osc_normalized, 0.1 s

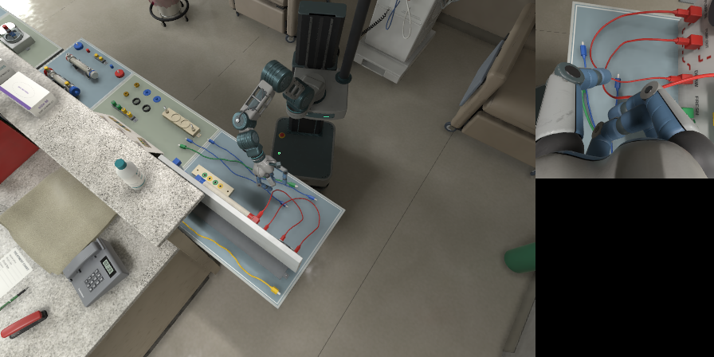R 633 -110 964, 35 48 -80, 42 -85 -32, 50, tips 0 -39 158, -17 0 125, 0 30 158, 23 0 95. Base. Camera 1176 -28 2247, -40 -9 -91, -15 99 -3

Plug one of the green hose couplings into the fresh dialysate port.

[-0.032, 0.004, -0.042, 0.012, -0.003, 0.116, 0.38, 0.000, 0.000, 0.000, 0.000, 0.000, 0.000, 0.000, 0.000, 0.000, 0.000, 0.000, 0.000, 0.000, 0.000, 0.000]
